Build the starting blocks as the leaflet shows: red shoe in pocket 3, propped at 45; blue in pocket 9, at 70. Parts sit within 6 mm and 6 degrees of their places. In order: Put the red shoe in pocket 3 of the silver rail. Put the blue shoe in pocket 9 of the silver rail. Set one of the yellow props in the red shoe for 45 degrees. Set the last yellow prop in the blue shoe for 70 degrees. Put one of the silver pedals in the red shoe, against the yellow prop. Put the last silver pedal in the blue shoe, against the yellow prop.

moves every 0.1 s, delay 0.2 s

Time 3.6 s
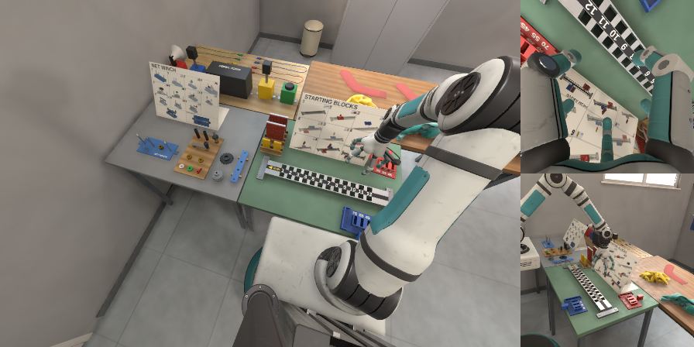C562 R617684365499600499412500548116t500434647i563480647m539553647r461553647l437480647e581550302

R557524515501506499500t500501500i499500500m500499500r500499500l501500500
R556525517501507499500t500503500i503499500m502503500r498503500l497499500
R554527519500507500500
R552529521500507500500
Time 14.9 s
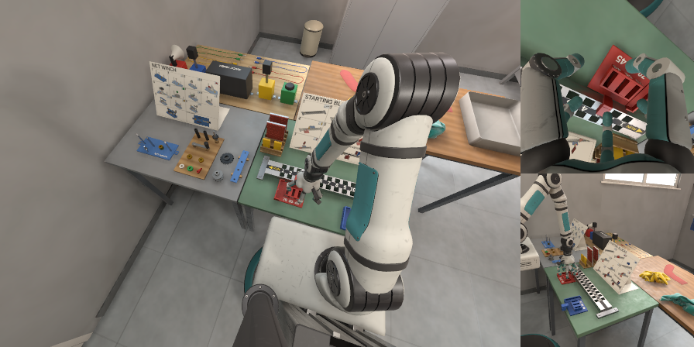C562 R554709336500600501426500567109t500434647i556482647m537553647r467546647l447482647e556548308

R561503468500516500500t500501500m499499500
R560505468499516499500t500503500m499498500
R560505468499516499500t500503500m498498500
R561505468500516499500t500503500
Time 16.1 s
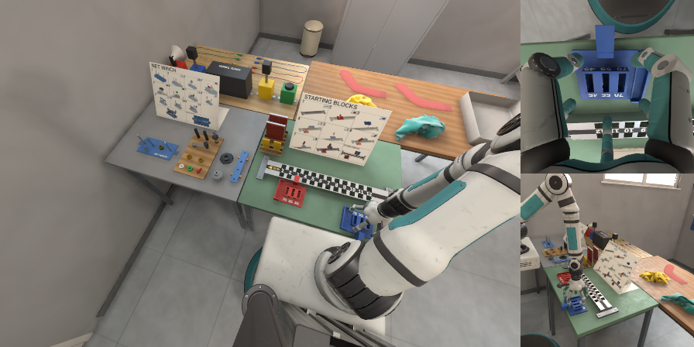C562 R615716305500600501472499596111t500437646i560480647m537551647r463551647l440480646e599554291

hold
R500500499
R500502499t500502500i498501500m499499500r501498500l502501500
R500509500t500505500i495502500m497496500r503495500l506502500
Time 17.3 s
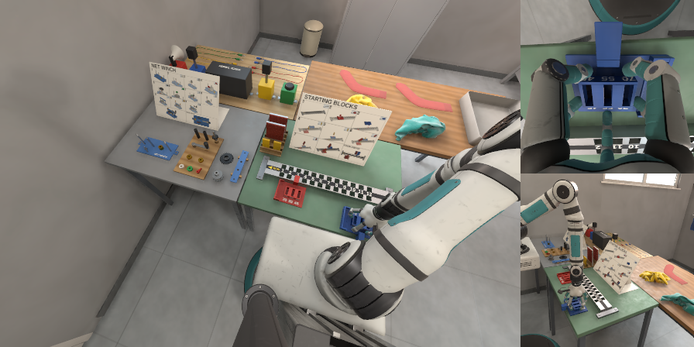C562 R615725305500600500472500596075t500457647i542486647m531540647r474535647l454484647e604562296

R500500499t500506500i489504500r507491500
Rt500498500i500500499r505493500
Rt500507497i491503495m493490498r506491495l510503498
Rt500514494i482507491m487483495r511484490l520506495
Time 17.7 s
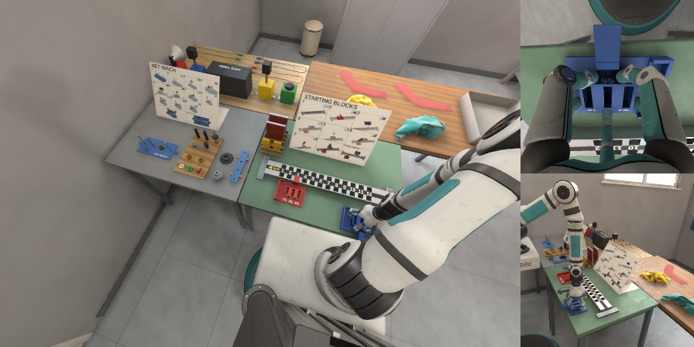C562 R615725305500600499472501596065t500465647i533489648m531542647r480528648l452484647e604562296

Rt500520492i475510488m483478493r515480487l526509493
Ri478510489
Rt500517493i480510490r515479488l524508493
Ri481511490
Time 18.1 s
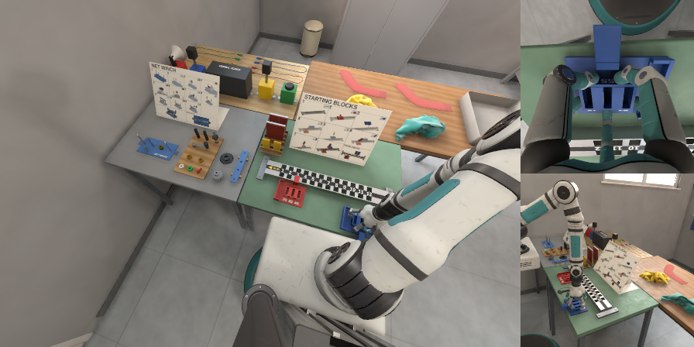C562 R615726305500600499472501596061t500467646i529488646m530540646r481527647l454485646e604562296

Rr514479488
hold
hold
R499498499i482512491m483480493
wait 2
R499497499i482513491
R499491501
R499482505
R497475519
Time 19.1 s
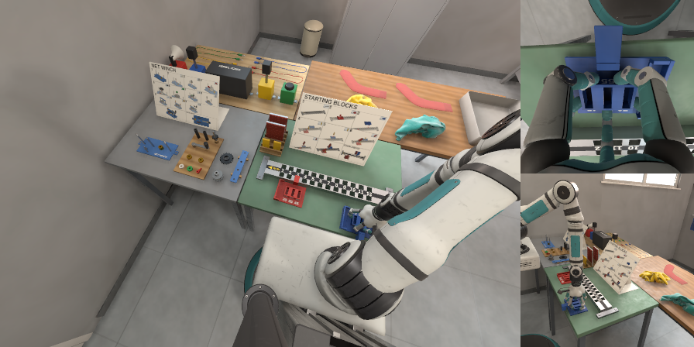C562 R615725305500600499472501596062t500467646i529489646m529540646r480527647l454485646e603561295

R495470536500499500500
R495473550i483514490r515478487l524509492
R495479556
R496484558501499501500
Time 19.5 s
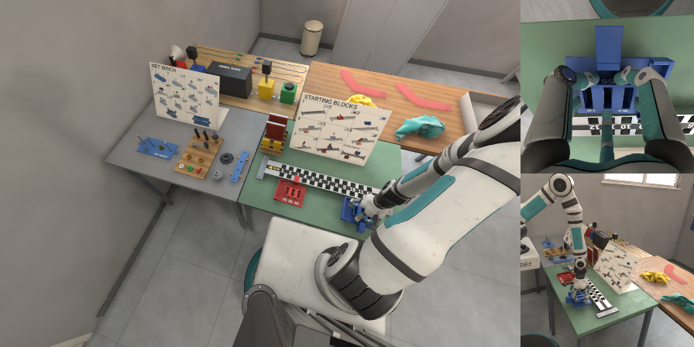C562 R613714319501600499471501596062t500467646i529489646m529541646r480527647l454485646e593554297

R496486559
R497489559500499500500
R498492559
R499498559501499500500
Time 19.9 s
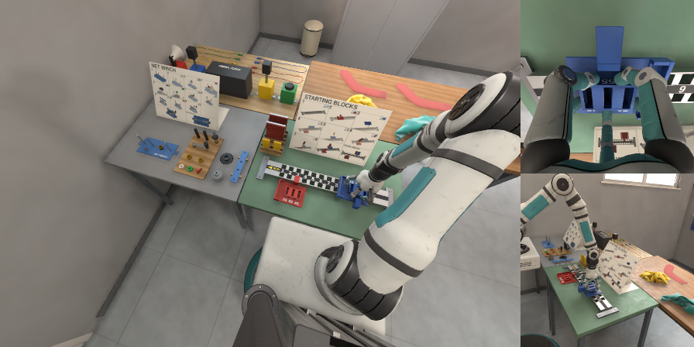C562 R612709345501600499470501595062t500468646i529490646m529541646r480527647l454485646e586556305

R499504557
R500513546501499500500i484514491m484478493
R501520533
R501520517
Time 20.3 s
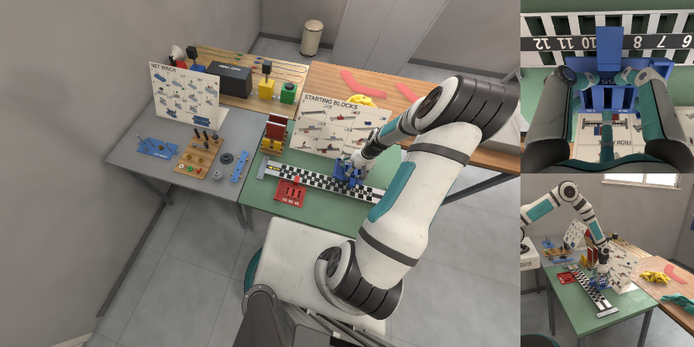C562 R611712368501600499469501595062t500468646i529490646m528541646r480527647l454485646e584566315

R500514505
R500505499
hold
hold
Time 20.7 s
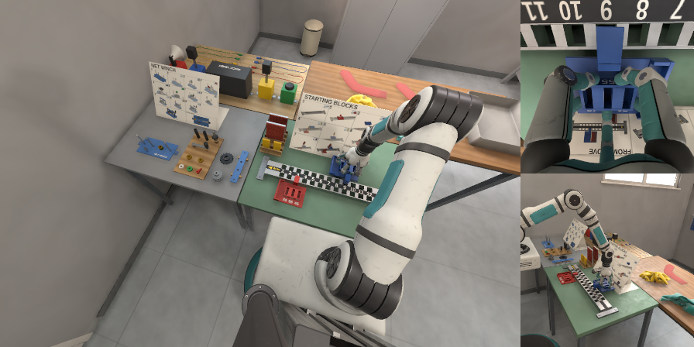C562 R611719373501600499469501595062t500468646i530490646m529541646r480528647l454485646e585573320

R500498499t499514494i484515491m484477492l524510493
R500498499500500501500
R501498499
R501498499
hold
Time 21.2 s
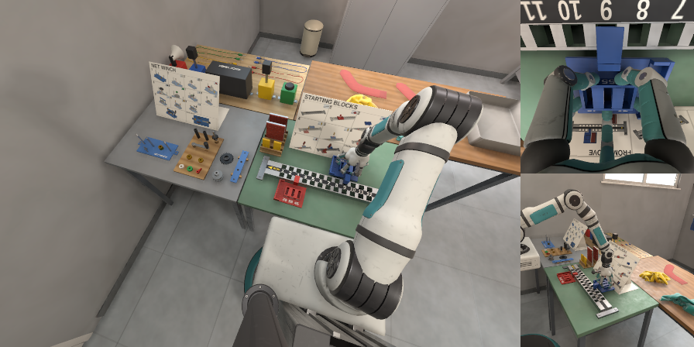C562 R611719373501600500469501595062t500468646i530490646m529541646r480528647l454486646e585573320

hold
hold
R500498498500499500500
R500499496501498501500t499514494i485515492m484476492r515477486
R500501496
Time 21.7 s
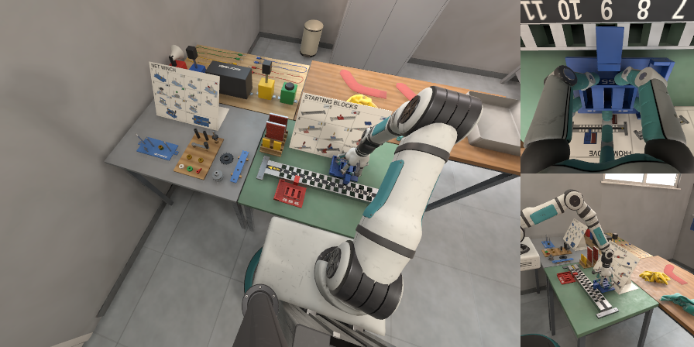C562 R611719373501600499468501595062t500468646i530490646m529541646r480528647l454486646e585574320

R501502497501499501500
R500503498
R500503499
R500503499
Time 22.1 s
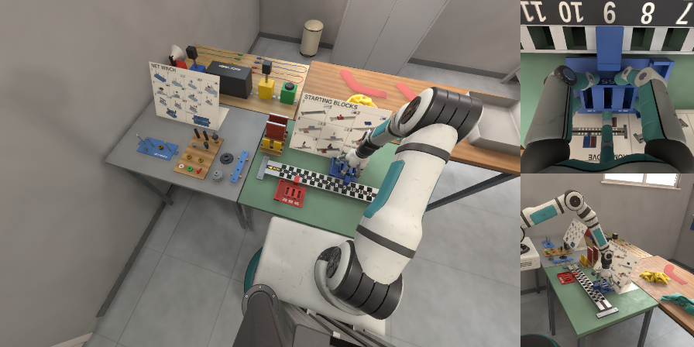C562 R611721372500600501467499594062t500468646i530490646m529541646r480528647l454486646e586574320

R500503499t499513494i486516491
R500503499
R500503499
R500503499
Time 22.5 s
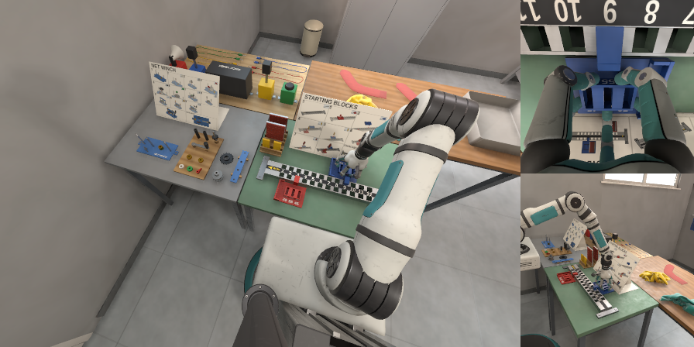C562 R611724372499600500467499594062t500468646i530490646m529541646r480528647l454486646e586576321

R500503499
R500502499
hold
Rt499513495i486516492m484477492r516477486l524511492
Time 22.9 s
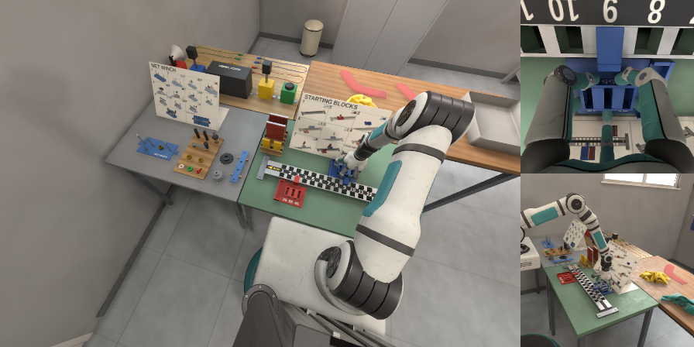C562 R611726372499600501467499594062t500468646i530490646m529541646r480528647l454486646e587578321

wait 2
R500500499t500506498i492506497m492488497r508487494l512505497
Rt500499500i499500500m500499500r500499500l500500501
R500498499i501500500m500501500r499500500l499500500
R500497499t500499500
R500493499i501501500m500501500r500500499
R500486499t500499500i501501500l500500499
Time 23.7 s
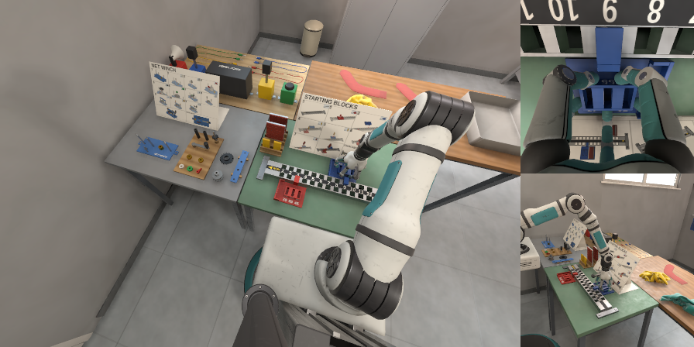C562 R611725372499600500467499594066t500466646i531489646m530543647r478530647l452485646e587578321

R500477498t500495500i505499500m503503500r498504500l496499500
R500473497t500487500i513496500m505506500r494509500l492497500
R498478493t500485500i516495500m507508500r492511500l490496500
R497486489t500485500i516495500m507509500r492511500l489496500
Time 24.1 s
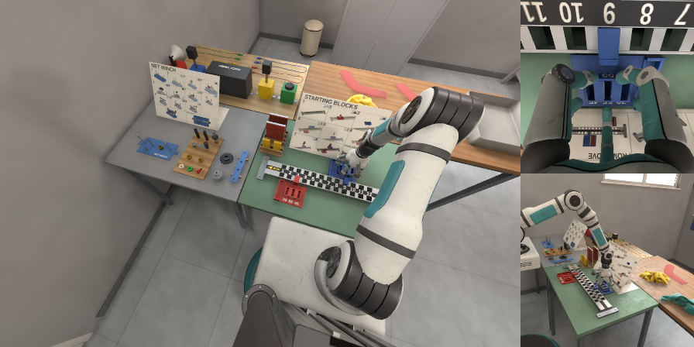C562 R611717372499600501467499594074t500461646i536489646m532546647r476533647l449484646e585571318

R497492488t500487500i514495500m507509500r492510500l489496500
R498495490t500488500i513496500m507509500r493510500l489496500
R499497494t500490500i510496500m506508500r494509500l491496500
Ri507498500m504504500l495498500
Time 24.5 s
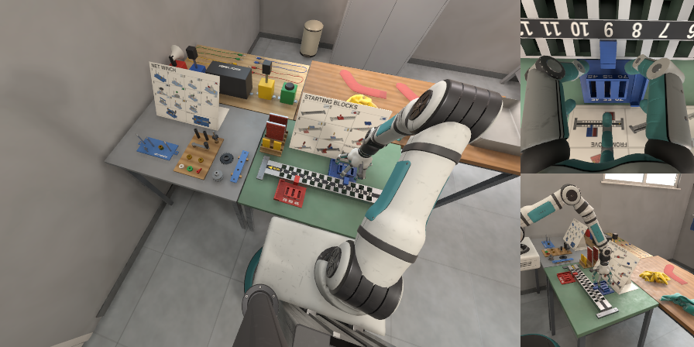C562 R610713368499600501467499594106t500443646i554483647m540556647r467545647l436480646e584566316

Rm501501500l499499500
Rm500499500l501500500
Rm499498500
Rt500495501i508497500m501501500r497503500l494498500
Rt500488503i523492498m504506501r492510502l483495498
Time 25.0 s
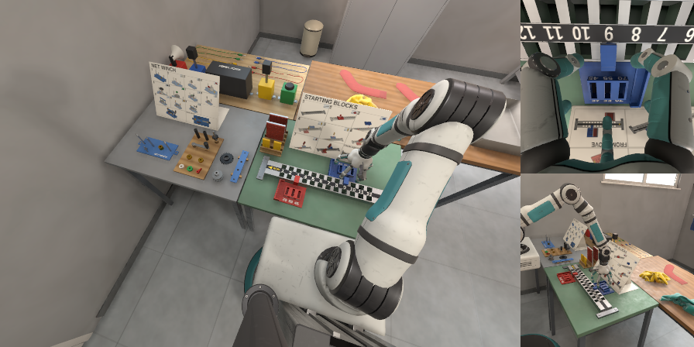C562 R610713367499600501467499594117t500437646i560481647m543560647r463551647l432478646e584566315

Rt500480501i534489494m508511500r488516501l469490492
Rt500481500i542486485m508511500r489515500l464489486
Rt500485498i528491487r491512498l472491485
Ri517495489l485495489
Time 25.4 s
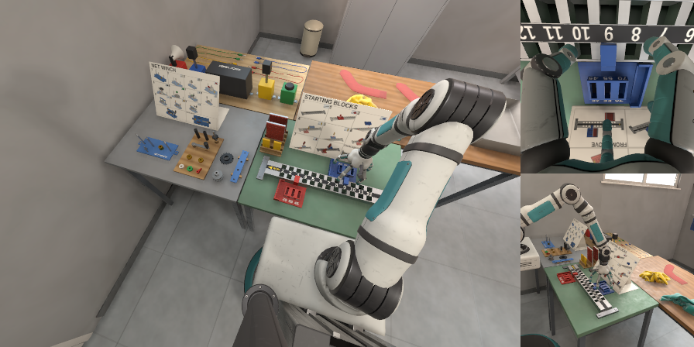C562 R610713367499600501467499594150t500418648i594470642m550570647r452566648l403468640e584566315

Ri508497493m501501500l494498495
hold
R499499499t500504500m499499500r501499500
R496497500t500508500m497496500r503496500
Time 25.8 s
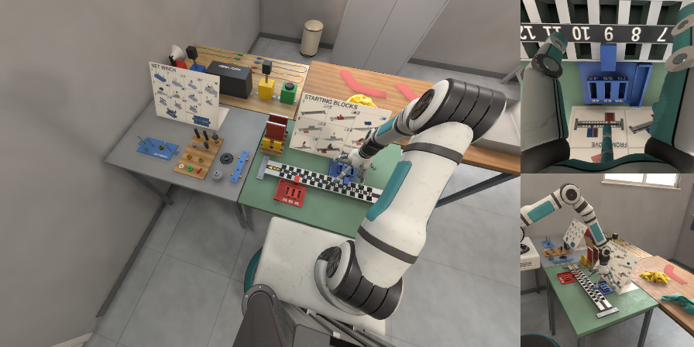C562 R610713367499600501467499594158t500410647i611464630m553573647r447572647l389464631e584566315

R491496502t500510500i501500499m495493500r505493500
R482496506501502500500t500511500m494492500r506492500
R472496510501504500500t500508500m494492500r506492500
R462495513502507500500t500506500m494492500r506491500
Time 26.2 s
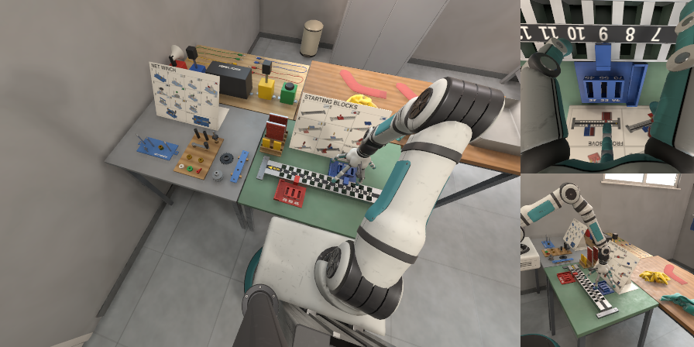C562 R606712369499600501468499595145t500421647i612463629m548566647r452565647l387463629e582565316

R457495514503509501500t500504500m494492500r507491500
R456495515503510501500t500505500m494492500r507491500
R456495516503510501500t500506500m494492500r507491500
R456494516504509501500t500507500m494492500r506491500
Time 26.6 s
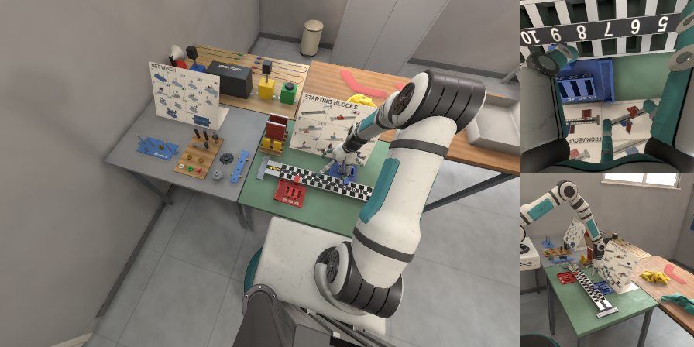C562 R588710375499600504480496598123t500428647i613463629m541556647r460555647l387463629e572563318

R456494516504509501500t500507500m494492500r507491500
R456493515503510501500t500508500m494492500r507491500
R456493516503510501500t500508500m494491500r507491500
R457493516504510501500t500508500m493491500r507490500
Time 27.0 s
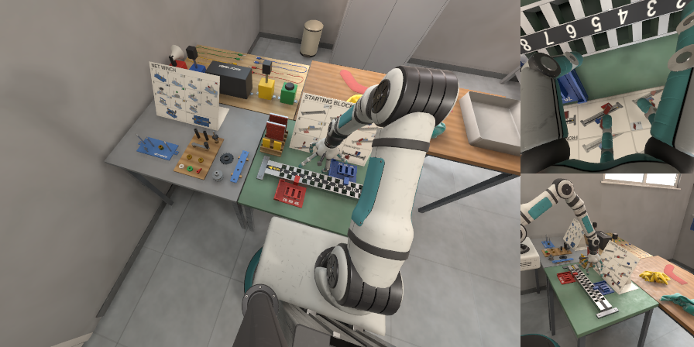C562 R569708383500600509494491599101t500437647i613463629m534547647r468544647l387463629e561562319

R457493516504510500500t500508500m493490500r507490500
R457492517503510500500t500509499m493490499r507490499
R457491517503510500500t500510499m493490499r507490499
R457492516503510500500t500510500m493490500r507491500
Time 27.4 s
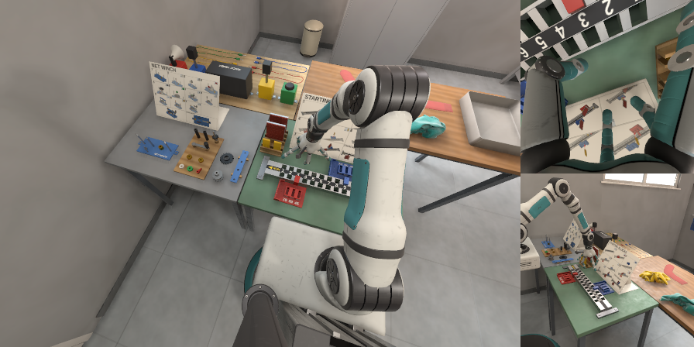C562 R550705391502599514509486599076t500447647i613463629m526536647r476533647l387463629e550562320

R457492517504509500500t500511500m493491500r503496500
R460492517503509500500t500511500m497496500r503496500
R463493515503508500500t500511500m497496500r501498500
R470496513502506500500t500503500m499498499
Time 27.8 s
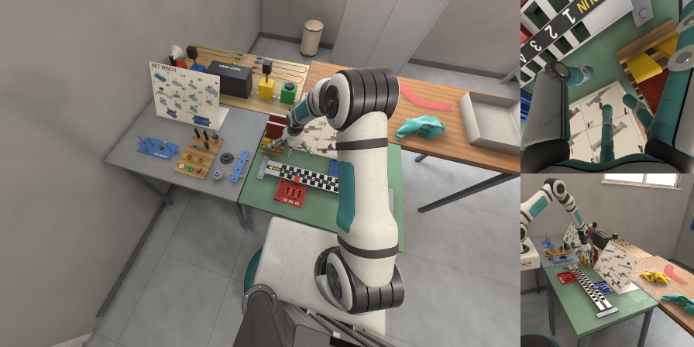C562 R532702398505598518523482595053t500461646i613463629m519526647r481526647l387463629e540564321

R477498510501503500500t500503499i498501502m496494498r503495498l502501502
R485500507501501500500t500501500i500500501m500499500r500499500l500500499
R493502503t500504500l500500499
R498501501m501502501r499502501l499499499
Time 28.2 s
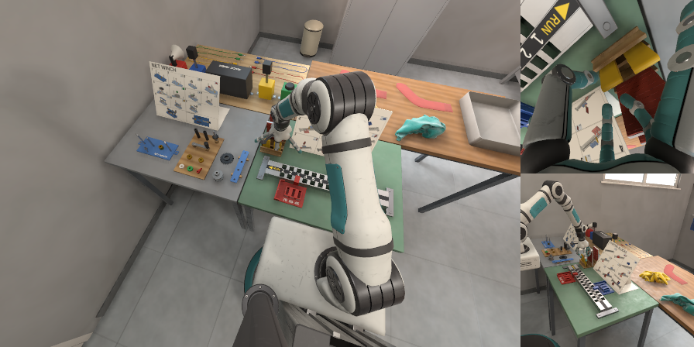C562 R521702403507598519529480594044t500466646i612464630m516522646r484522646l388464630e534567322

Rt500501500m499499500r501500500
Rt500507497i497501503m495494497r504495497l501500502
Rt500502500i500500499m500501500r500501500l501500501
hold
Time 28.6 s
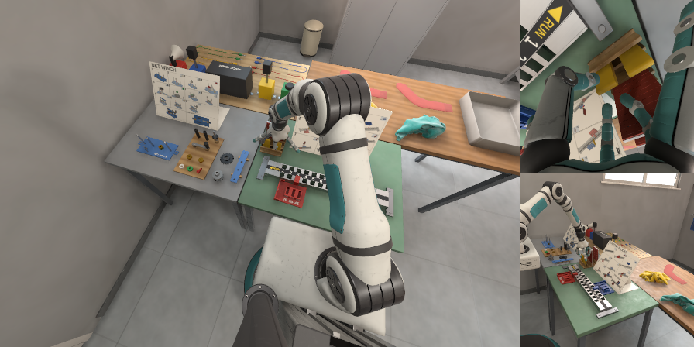C562 R521702404506598520529479594041t500470646i612464630m516522646r484522646l387463629e534568322

Rt500498502l499500499
R501498498i504499496
Ri504499496
hold
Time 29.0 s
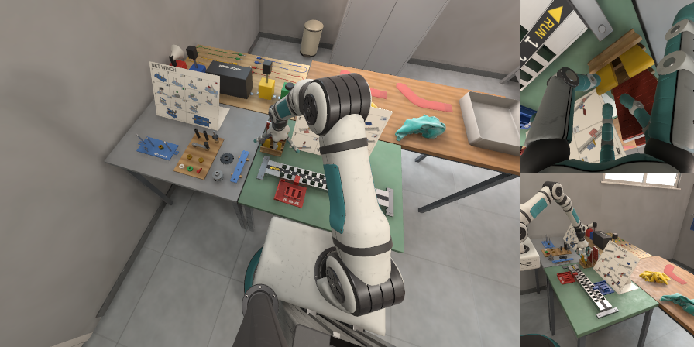C562 R521702404506598520529479594043t500470647i609465632m517524646r483524646l389464631e534567322

R501498499
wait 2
R502506500t500504500i503499497m498497500r501497500
R503513502500499501500t500507500m496494500r504495500
R503515502t500510500m494492500r506492500
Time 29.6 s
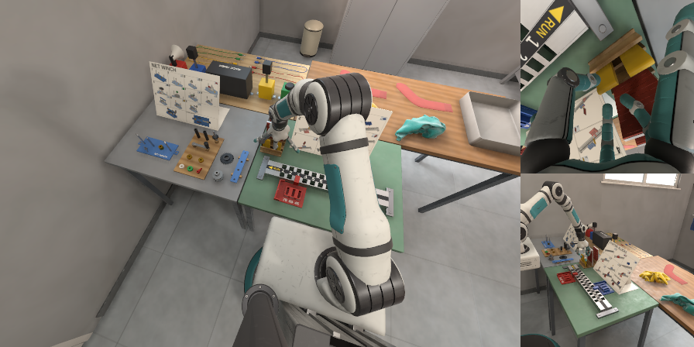C562 R521703404506598520529479594042t500471647i610465632m517524647r483524646l389464631e534568323

R502512502500499500500t500511500m494491500r507491500
R501507501t500511500m493490500r507490500
R501504500t500503499m498496499r502496499
Rt500506497i502499498m496495497r503495497l500500499
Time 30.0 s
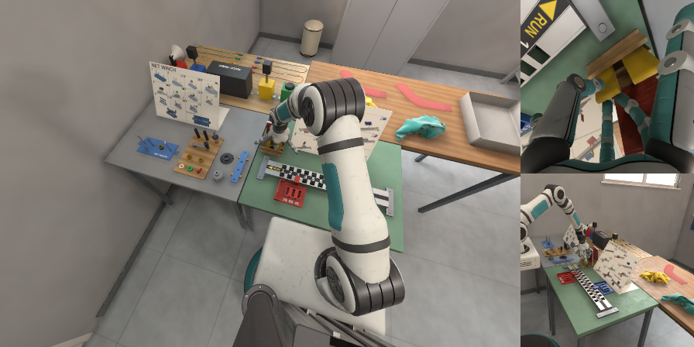C562 R521709405506598519527480594019t500484647i610465632m510515647r490515647l389464631e534572325

Rt500512493i499500501m494491494r506492494l502501502
Rt500518490i496501503m491487492r509488492l505502504
Ri494502505l506502505
Ri494502505l506502505
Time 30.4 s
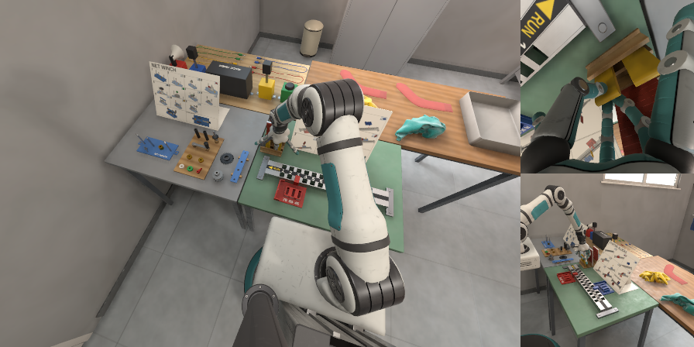C562 R522709405506598519527480594010t500488645i608465634m507511645r493511645l392465634e534573325

Ri494502505m493488492r507489493l506502505
Rt500515491l505502504
hold
R500497499
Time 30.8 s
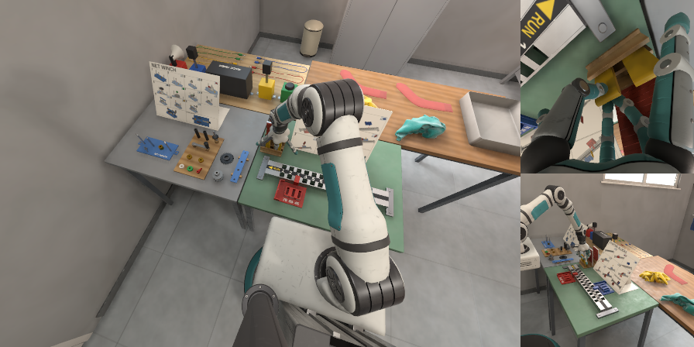C562 R522709405506598519527480594010t500488645i601467639m507511646r493511645l399467639e534573325

R500491499
R501483499
R501469499
R501458498500501500500
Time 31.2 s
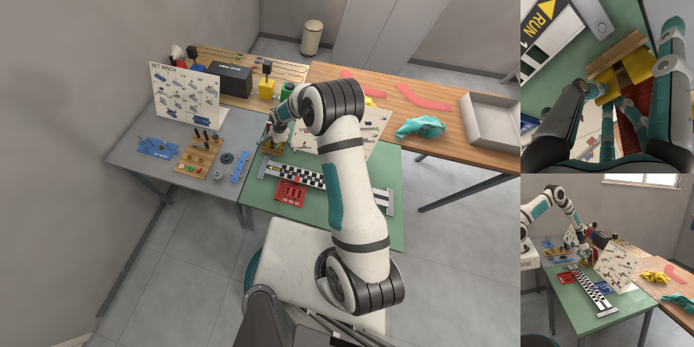C562 R521706405506598519527480594010t500488645i600467640m507511646r493511645l400468640e534571324

R502455497500504500500m494487492r506488493
R504462492499509500500
R507474483498515500500
R510485474498520499500
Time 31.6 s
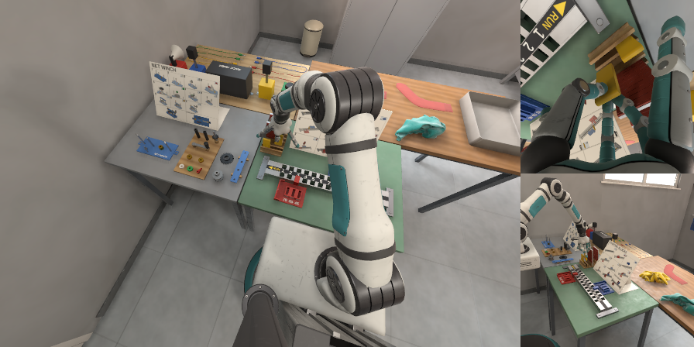C562 R522689404507598519534480592009t500487646i600467640m507510645r493510645l400468640e536560317

R513494468498523499500
R514499466498524500500
R514503465498523500500
R513504466497523500500m494489493r504489494
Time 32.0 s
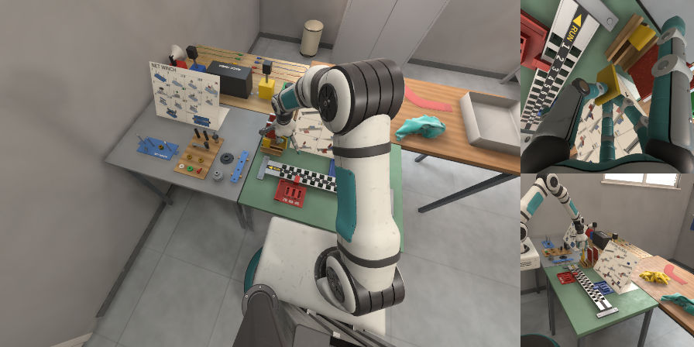C562 R527686392512598513561482577009t500487646i600467640m507510645r494510645l400468640e537554311

R513505466497524500500
R514505466498524501500
R514506466498523501500
R514506466498523501500
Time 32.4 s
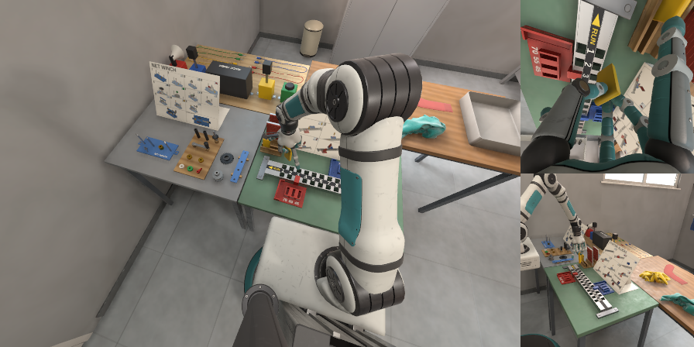C562 R533688377515599504584485552009t500487646i600467640m507510645r493510645l400468640e539550308

R513507466498524501500
R513507466498524501500
R514507466498523501500
R514508466498523502500
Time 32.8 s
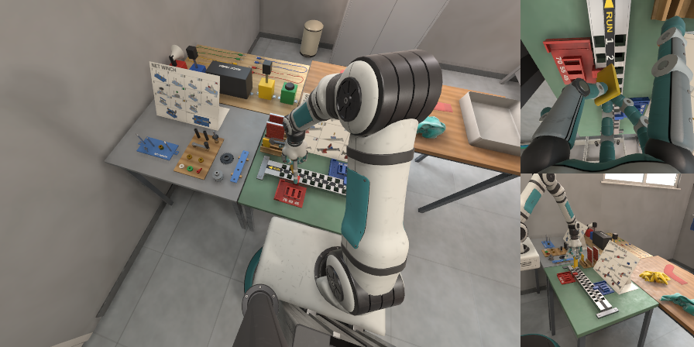C562 R538692363514599497597487519009t500487646i600467640m507510645r493510645l400468640e541547305

R513508466498523502500
R513509468499523502500t500517489m495489493r504489493
R512511470499520501500
R511512473499516501500
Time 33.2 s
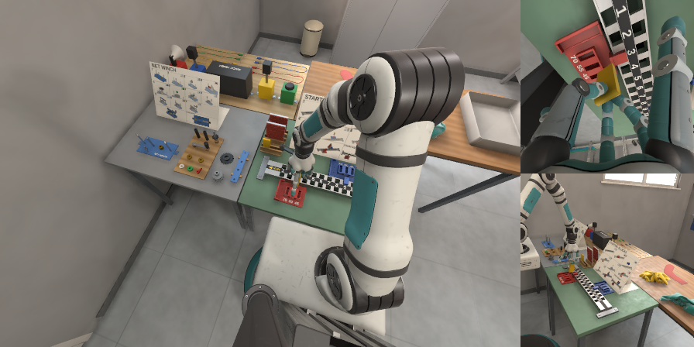C562 R544696349509599491598490485009t500487646i600467640m507510645r493510645l400468640e545546304

R507511481499509501500
R504509489
R502505495500501500500
hold
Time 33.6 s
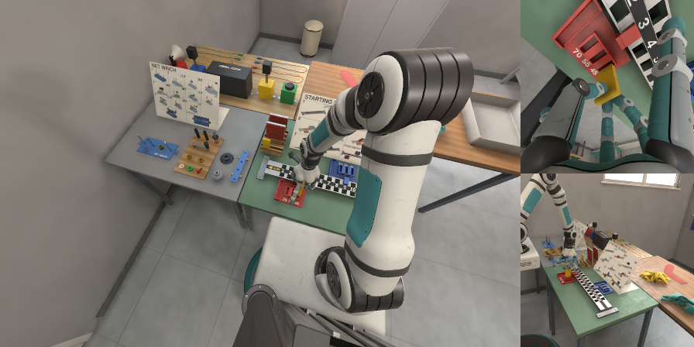C562 R547701341506599488595491470009t500487646i600467640m507510645r493510645l400468640e547547305

hold
hold
R501500500
R501501500501500501500
R500502500
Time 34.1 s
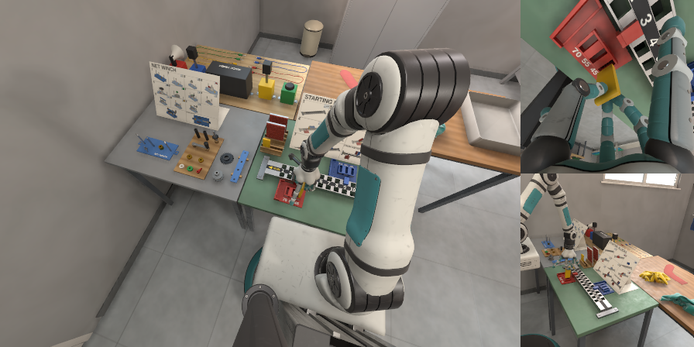C562 R547702340506599488595491469009t500487646i600467640m507510645r493510645l400468640e547547306

R500502499500500501500m496489494r503489494
R501502499500500501500
R501503499
R501502501
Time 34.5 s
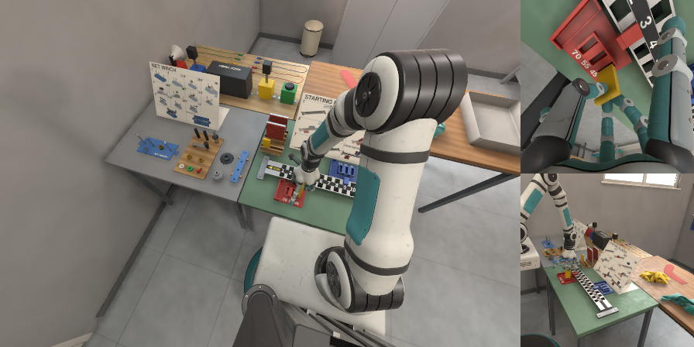C562 R547703341505599489595492469009t500487646i600467640m507510645r493510645l400468640e547548307

R502501502
R501501500502500500500
R500502497503500499500
R500503496503500499500
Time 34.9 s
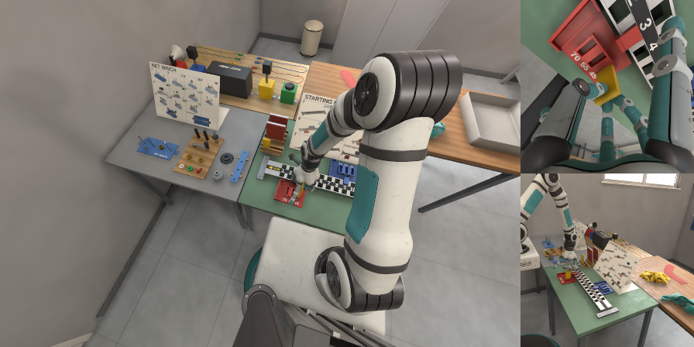C562 R547704341504599489595493469009t500487646i600467640m507510645r493510645l400468640e548549308

R500503496504500499500
R499504496504500499500
R499504495503500499500
R499504496503500499500
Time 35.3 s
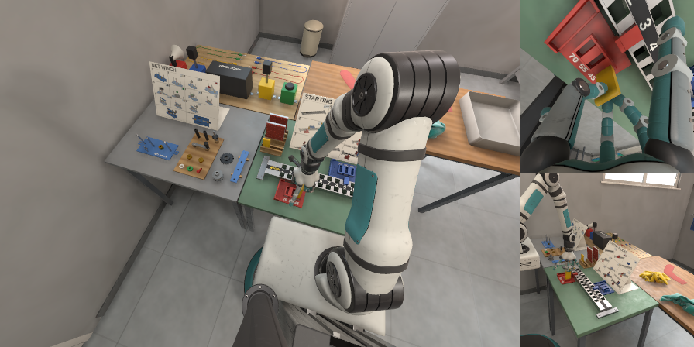C562 R547706340506600494595493469009t500487646i600467640m507510645r493510645l400468640e546549308

R500504497
R500504498
R501503498t500518488m497488493r502489494
hold
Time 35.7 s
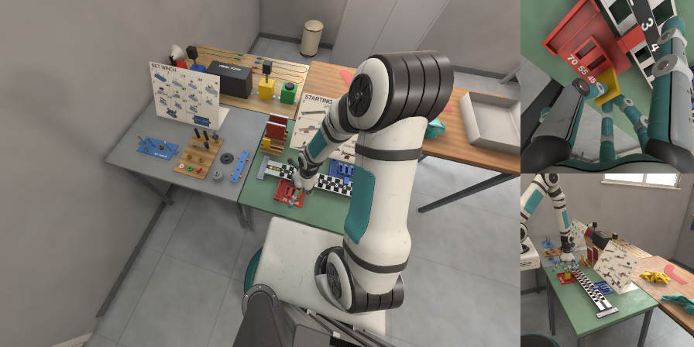C562 R546708339507600497595493469009t500487646i600467640m507510645r493510645l400468640e546550309

hold
hold
Rt500511494m498493497r502493497
R500498499t500502499m500499499r500499499
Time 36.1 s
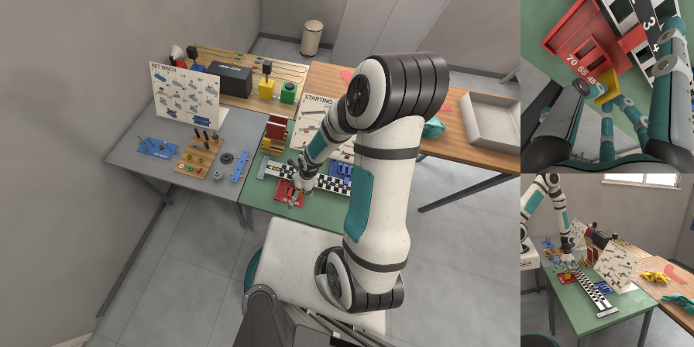C562 R547709339507600497595493469009t500487646i600467640m507510645r493510645l400468640e546550309

R500497499t500499500m500501500r500501500
R501497499m500501500r499501500
R501495499t500500499m501500500
R500490499t500500499m501500499
R498475501500499500500t500496499m503503499r497503499
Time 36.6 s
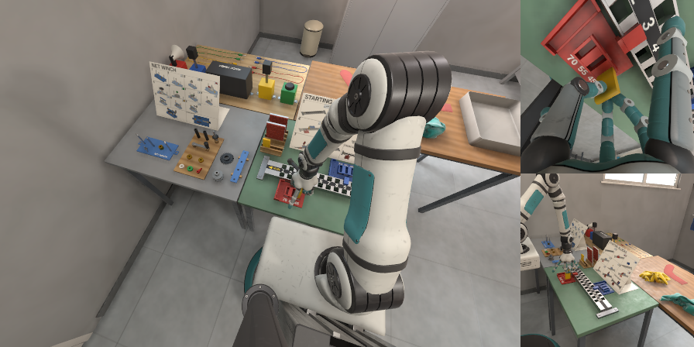C562 R547708339507600497595493469013t500485647i600467640m508511646r492512646l400468640e546549308

R496461503500496500500t500491500i506498496m505507500r495507500l494498496
R491461511501488499500t500489500i506498495m507510501r493510501l491497493
R486471520501480497500t500489501m507510502r493510502l493497494
R480485531501476496500i504499497m505507501
